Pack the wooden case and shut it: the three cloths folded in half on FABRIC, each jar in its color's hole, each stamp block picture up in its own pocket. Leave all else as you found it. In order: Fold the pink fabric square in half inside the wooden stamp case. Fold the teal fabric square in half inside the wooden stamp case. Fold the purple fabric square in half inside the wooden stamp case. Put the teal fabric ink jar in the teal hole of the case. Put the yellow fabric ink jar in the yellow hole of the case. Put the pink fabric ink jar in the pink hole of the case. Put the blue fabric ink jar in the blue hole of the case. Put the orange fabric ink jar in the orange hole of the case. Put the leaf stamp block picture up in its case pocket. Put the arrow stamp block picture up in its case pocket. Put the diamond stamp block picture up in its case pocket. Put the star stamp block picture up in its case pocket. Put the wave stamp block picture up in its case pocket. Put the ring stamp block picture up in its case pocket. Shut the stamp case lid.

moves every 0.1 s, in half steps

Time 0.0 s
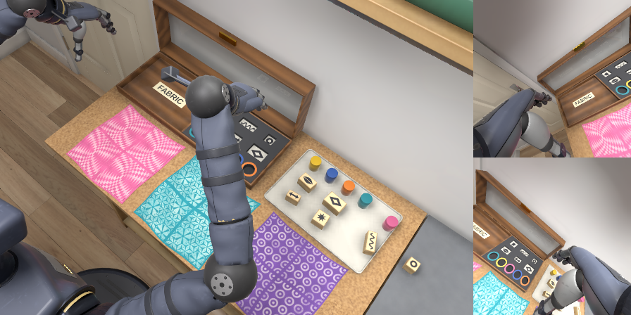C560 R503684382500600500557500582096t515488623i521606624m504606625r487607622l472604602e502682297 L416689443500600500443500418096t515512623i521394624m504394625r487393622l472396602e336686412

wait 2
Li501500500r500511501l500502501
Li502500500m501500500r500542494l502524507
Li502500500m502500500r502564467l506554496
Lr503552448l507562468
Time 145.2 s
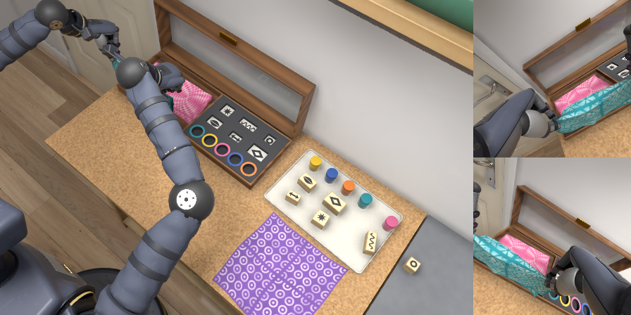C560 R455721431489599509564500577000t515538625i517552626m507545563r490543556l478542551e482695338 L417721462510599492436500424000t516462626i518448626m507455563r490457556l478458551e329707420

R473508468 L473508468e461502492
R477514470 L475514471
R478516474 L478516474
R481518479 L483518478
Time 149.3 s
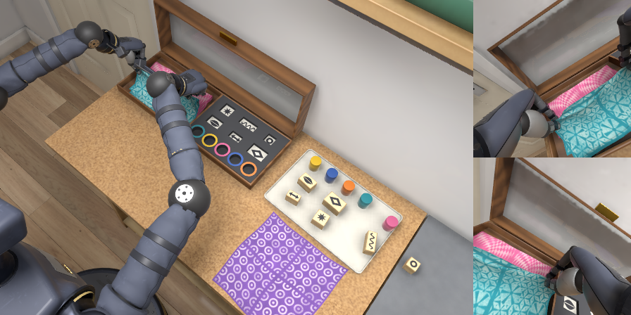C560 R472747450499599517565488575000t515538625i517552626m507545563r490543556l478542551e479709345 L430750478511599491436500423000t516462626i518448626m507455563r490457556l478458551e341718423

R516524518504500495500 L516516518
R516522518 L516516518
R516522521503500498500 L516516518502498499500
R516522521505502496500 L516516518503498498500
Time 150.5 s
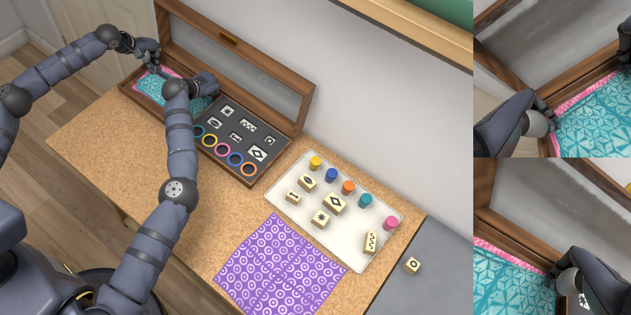C560 R481759461505597522564480574000t515538625i517551626m507545563r490543556l478542551e472719351 L439759488512599494436503423000t516462626i518448626m507455563r490457556l478458551e355723423

L501500502
hold
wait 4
Rt501511496i501491497m500499503r500499502l500500501 Lt500490496i500507497m500500502r500501502l500500501
Rt500500498i499503499m500499506r500499504l501497503 Lt499507498i498490500m500502507r500502507l501502505
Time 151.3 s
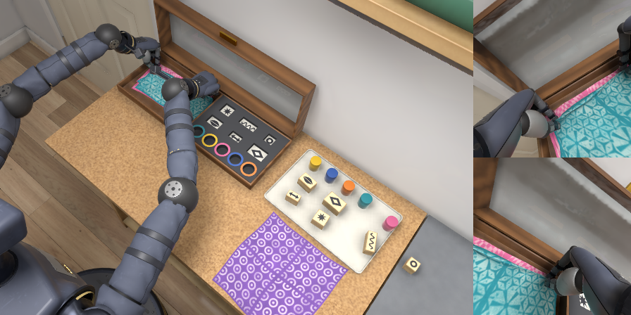C560 R481759461505597522564480574000t515538625i517552626m507545563r490543556l478542551e472719351 L439759488512599495436504423000t516462626i518448626m507455563r490458556l478458551e356723423

Rt500493499i498512500m500497509r500497507l501498507 Lt499518499i497478500m500501507r500502506
Rt500492499i498512499m500499508r500498508 Lt500521499i498477499m500500506l501502506
Rt501492500i499510500m500500506r500499505l500500504 Lt500515500m500500503r500500502l500501504
Rt500496500i499504500m500501502r500500502l500500502 Li500494500m500500502r500500502
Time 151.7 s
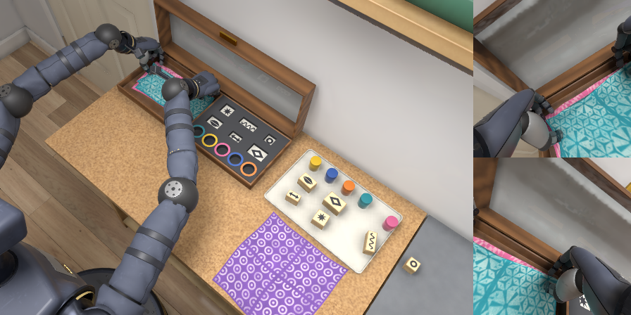C560 R481759461505597522564480574006t515531624i515563625m507543573r490540565l479539558e472719351 L439759488512599495436504423025t515481624i515425625m507456571r490460562l479461558e356723423

Rt500499500i500501500m500501501r500500501 Lt500501500i500499500m500500503r500500502l500500502
Rr500500501l500500501 Lr500500502
Li500501500r500500502
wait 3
R499490498 L504492502
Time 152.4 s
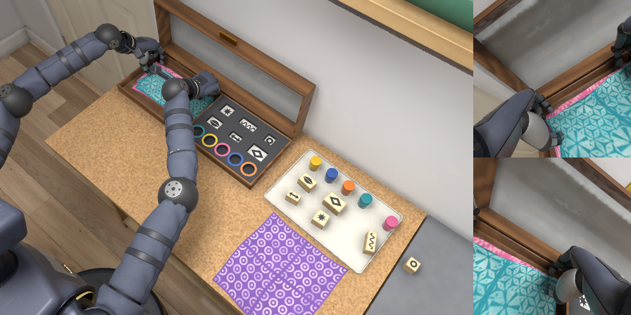C560 R481759461505597522564480574008t515530624i515564625m507544574r490540566l478539559e472719351 L439759488512599495436504423027t515482624i515425625m507456574r490460566l479461560e356723423

R499480498 L505484504
R498468497 L506474505
R494462492498500501500 L505464504
R489454486496500505500 L500454497
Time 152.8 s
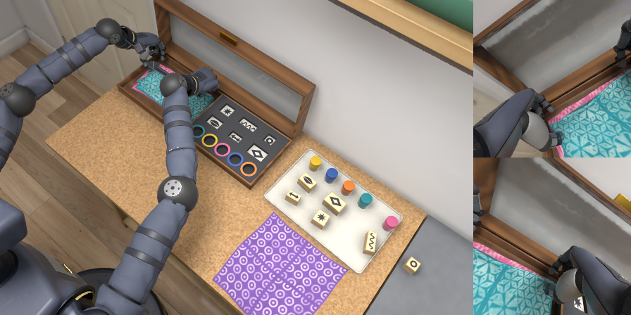C560 R480754460505597522564480574008t515530624i515564625m507544574r490540566l478539559e472716351 L440754489512599495436504423027t515482624i515425625m507456574r490460566l479461560e359721422

R487448477493500508500 L493448488497500500500e493468498
R481450462490500510500 L487448473
R478458449490498510500 L482454461498502501500
R478466444491498512500 L482464456498502501500
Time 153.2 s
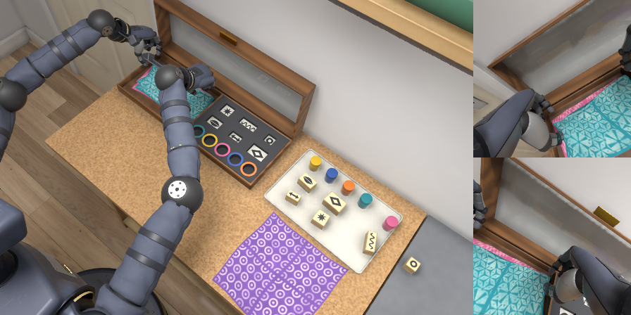C560 R476744453499599516565488575008t515530624i515564625m507544574r490540566l478539559e477709347 L438744484512599493436503423027t515482624i515425625m507456574r490460566l479461560e354715422

R480470447491498512500 L484468457497500502500
R482476453491498512500 L486476463
R485480464492498509500 L488478471
R489486473 L490484480498500501500
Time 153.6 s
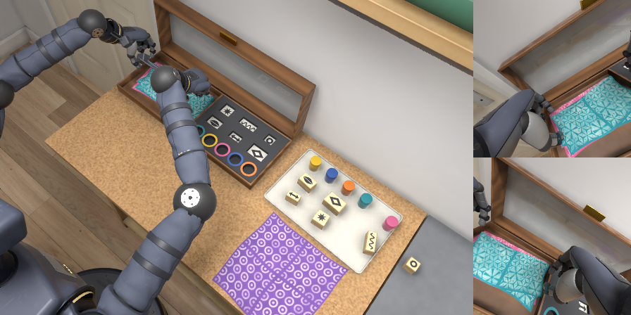C560 R472738443491599511565497576008t515530624i515564625m507544574r490540566l478539559e483705342 L435738476511599492436501423027t515482624i515425625m507456574r490460566l479461560e347713422

R492490483498500504500 L495490486
R496496491498500504500
L500498497
R500500500
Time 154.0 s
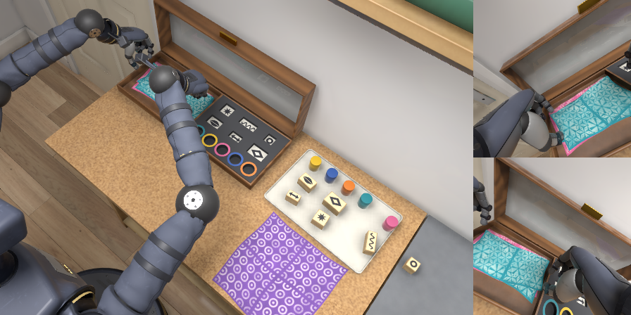C560 R471737440489599509565500576008t515530624i515564625m507544574r490540566l478539559e484704340 L434737474510599492436500423027t515482624i515425625m507456574r490460566l479461560e346712422

hold
R502500499t500495500i500505500 Lt500501500i500499500
R507500492t500487500i500513500 L504500492
R513502485500498500500 L511502482
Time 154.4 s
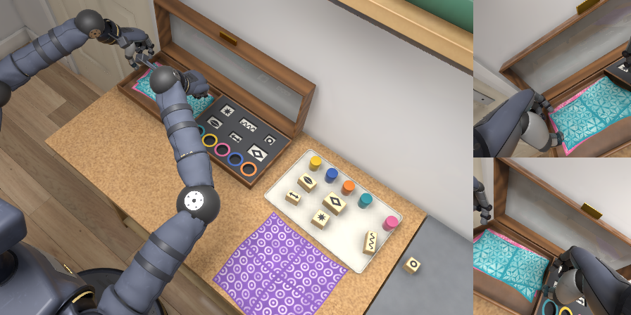C560 R471737440489599509564500576015t515526624i515569625m507544574r490540566l478539559e485704340 L434737474510599492436500423027t515482624i515424625m507456574r490460566l479461560e346712422

R522502473500496500500e531510479 L519502468498498501500
R529502465500496500500 L526502458498496501500
R540504454500496500500 L534504446500494500500e506492498
R546504445500494500500 L539504435500494500500e508488497
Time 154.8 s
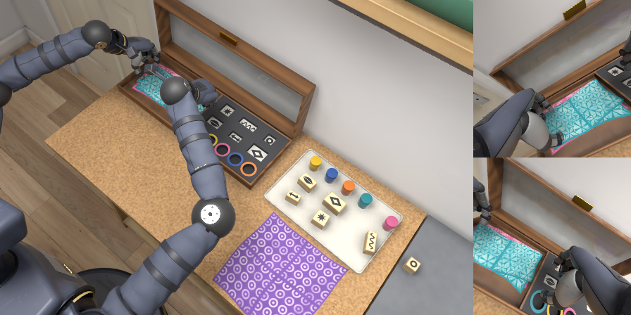C560 R479738431489599509562500578028t515517624i515577625m507544574r490540566l478539559e493706333 L441738464510599492439500421028t515483624i515424625m507456574r490460566l479461560e347711422

R551506436500492500500 L544504426499494498500e515488496
R557506429498492501500 L548506418500494500500e525488496
R561508428498492501500 L551508416498492501500e534488495
R561508428498492501500 L551506416498492501500e540488492
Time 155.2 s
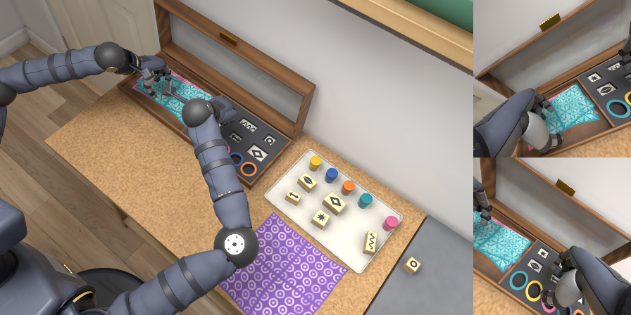C560 R491739417489599508557500582028t515517624i515577625m507544574r490540566l478539559e505709319 L451739447511599492443499418028t515483624i515424625m507456574r490460566l479461560e352709421

R558508428498492501500 L551506416500494500500e541490491
R558506428500492500500 L550506417500494500500e547488489
R558504428500492500500 L550506417500492500500e552486486
R561506428497492500500 L551506416500492500500e557486482
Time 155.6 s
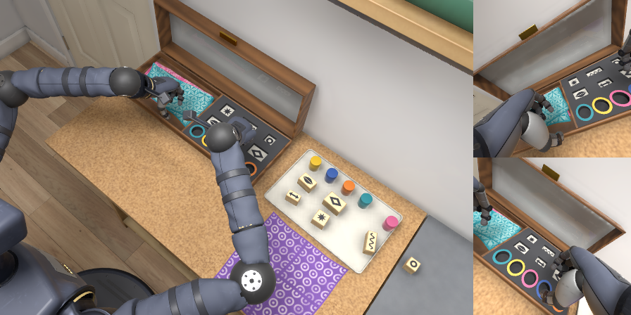C560 R502741403488599508553500585028t515517624i515577625m507544574r490540566l478539559e514712302 L461741431511599492447500415028t515483624i515424625m507456574r490460566l479461560e362706419

R561508428497492500500 L550506414498492501500e561486478
R559508430498492501500 L551506416497492500500e562488476
R558506428498492501500 L551508416499494498500e562490473
R558506428500492500500 L550508417500494500500e566490467
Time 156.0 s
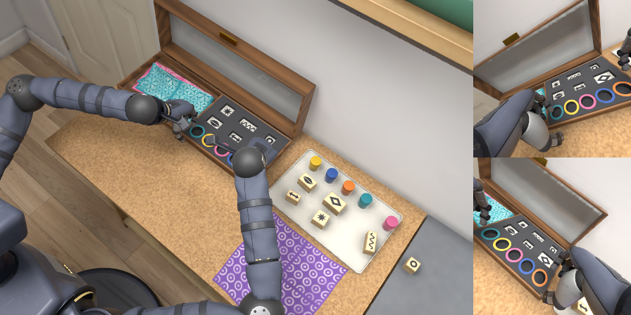C560 R516742386488599506547501588028t515517624i515577625m507544574r490540566l478539559e518716286 L473742411512599492452499412028t515483624i515424625m507456574r490460566l479461560e375703414

R558506428500492500500 L550506417500492500500e569490462
R559506430498492501500 L550506417500492500500e570492457
R559506430498492501500 L550506417500494500500e569494452
R558508431500492500500 L548506418498494501500e567496449
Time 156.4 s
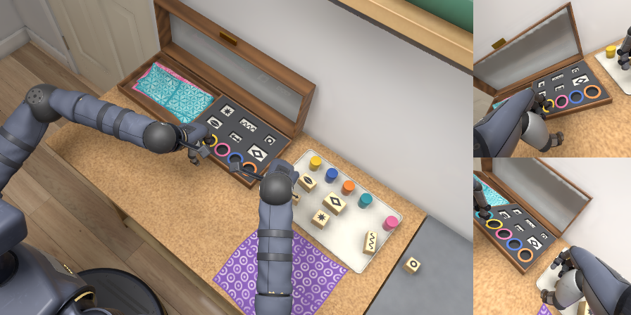C560 R529744371487599505542501591028t515517624i515577625m507544574r490540566l478539559e518719271 L484744393512599493457499410028t515483624i515424625m507456574r490460566l479461560e390702405

R553506434500494500500 L545506423498492501500e561498448
R548506441500494500500 L541506431499494498500e554500452
R539504452 L533504445499496498500
R532502463499496498500 L526502455500496500500
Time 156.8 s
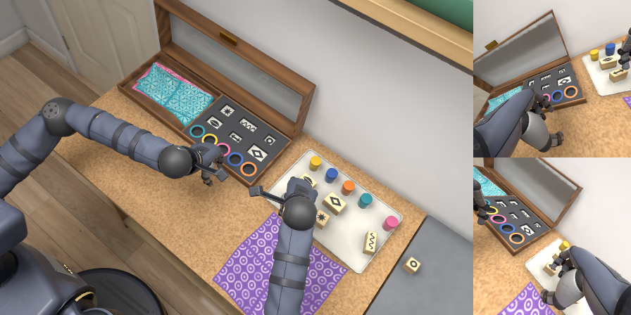C560 R539745359487599505538501592028t515517624i515577625m507544574r490540566l478539559e517721261 L492745379512599493461498408028t515483624i515424625m507456574r490460566l479461560e401702395

R522502473 L519502468
R514502482498498501500 L511502479500498500500
R507500492 L506502491
R502500499
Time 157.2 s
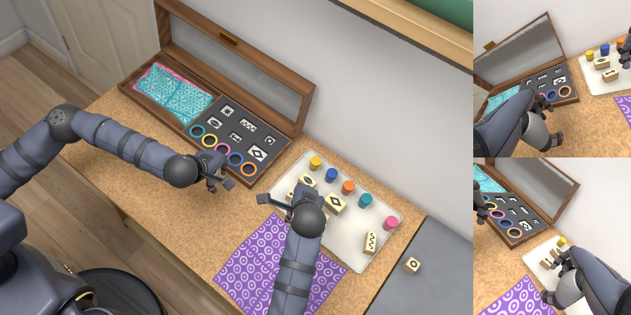C560 R541745356486599504537501593028t515517624i515577625m507544574r490540566l478539559e517722259 L494745376512599493462498407028t515483624i515424625m507456574r490460566l479461560e405702390

L500500500
hold
B500500499
B500500490
B500500474
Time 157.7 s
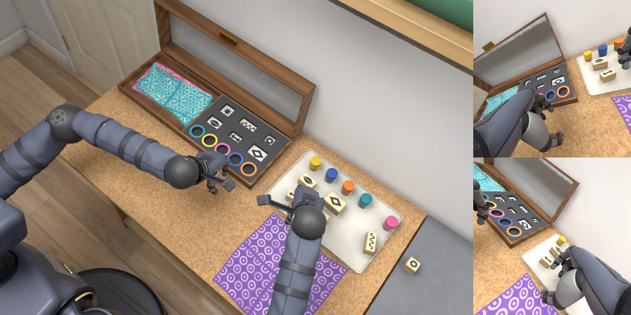C560 R542746353487599504539502592028t515517624i515577625m507544574r490540566l478539559e517722258 L496745374512599493460498408028t515483624i515424625m507456574r490460566l479461560e406702390

R502498496 L500498497 B500500456
B500500443
R501500494 L502500496 B500500435
L500500497 B500500434
